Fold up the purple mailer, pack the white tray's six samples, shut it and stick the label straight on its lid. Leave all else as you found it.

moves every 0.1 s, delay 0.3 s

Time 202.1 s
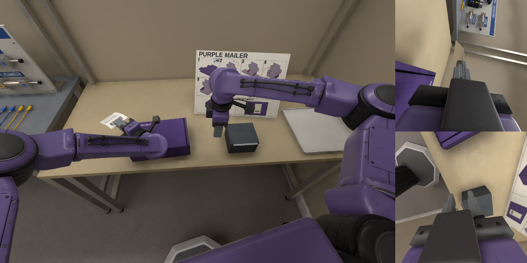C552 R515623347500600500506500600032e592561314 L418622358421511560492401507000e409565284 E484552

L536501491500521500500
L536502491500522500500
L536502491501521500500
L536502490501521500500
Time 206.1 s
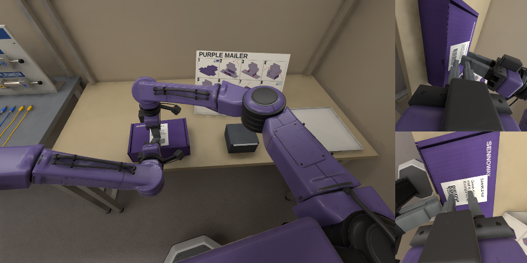C552 R455635352496600501485499599032e535569322 L457631340487547587493412547013e395560277 E484552

R500504499
hold
hold
hold
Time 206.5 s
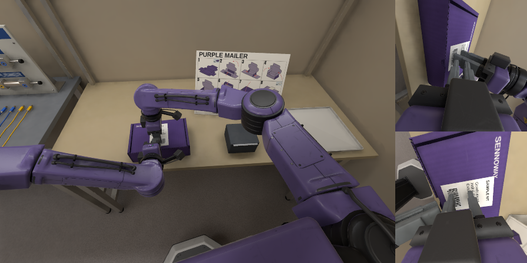C552 R456640351496600500485499599033e535571322 L457631340487547587493412547013e396560277 E484552

hold
R501485499e504495500
R505466500e507484502 L496498500501500500500
R517454503e521478504 L479488497504500501500
R531457505499500500508e532478505 L459477492508500501515
R545468506e545482505 L445468489511500502500
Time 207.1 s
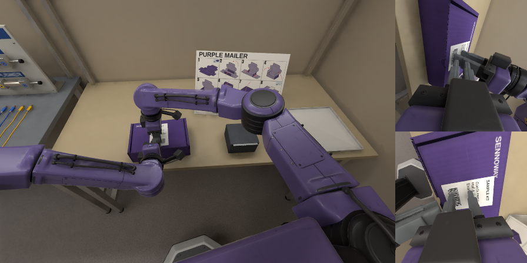C552 R456638351497600500485499599032e535571322 L458631340487547587493412547013e396560277 E484552

R551476507500500500513e549486504 L439466488511500502517
R555481508e552489501 L438466489511499502500
R556483508499500499520e549492498 L442468490511499501516
R556483508499500499500e548493495 L460478493508499501500
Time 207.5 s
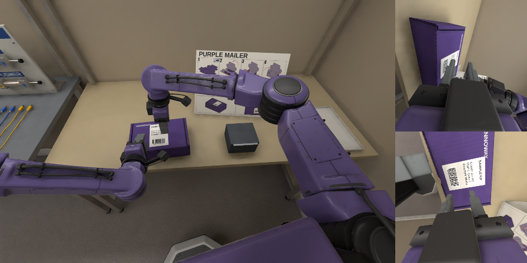C552 R467624353496600500485500599050e545564324 L444623338487539591494408538042e387556268 E484552

R553484507e544494493 L480489496
R537489506
R520495504
hold
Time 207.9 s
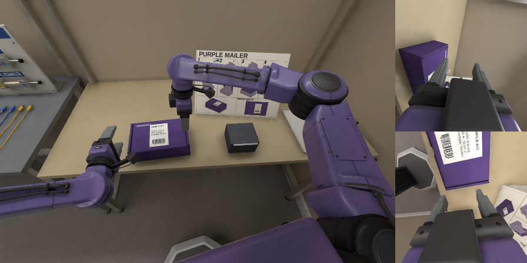C552 R486618356496600500485499599070e563561324 L426614334486528595495404528060e373554247 E484552

hold
hold
hold
L501499500
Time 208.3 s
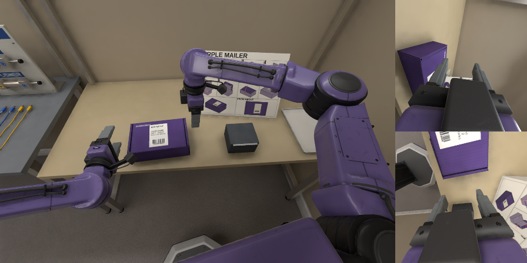C552 R493616357496600500485500599070e571559322 L425613334485528595496404527060e371554245 E484552

R502500500
R501500500
hold
hold
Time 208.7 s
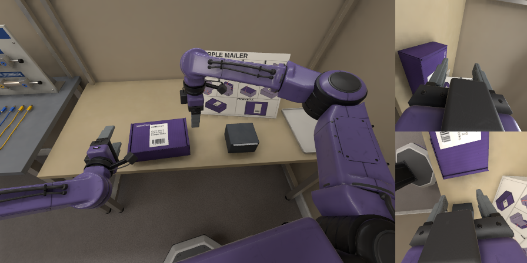C552 R493616357497600500485500599070e571559322 L425613334485528595496404527060e372554246 E484552

hold
hold
hold
hold
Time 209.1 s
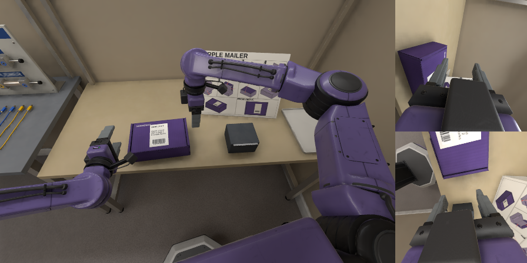C552 R493616357497600500485500599070e571559322 L425613334485528595496404527060e372554246 E484552

hold
hold
hold
hold
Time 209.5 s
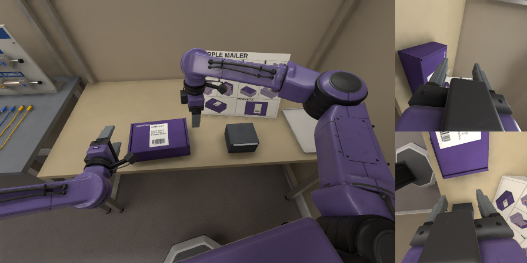C552 R493616357497600500485500599070e571559322 L425613334485528595496404527060e372554246 E484552

hold
hold
hold
hold
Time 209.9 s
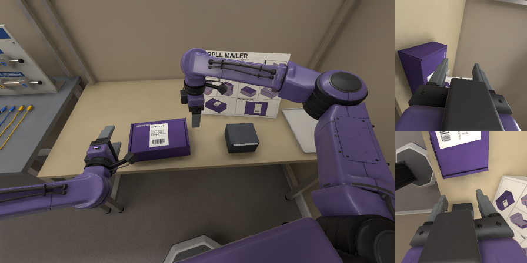C552 R493616357497600500485500599070e571559322 L425613334485528595496404527060e372554246 E484552

done
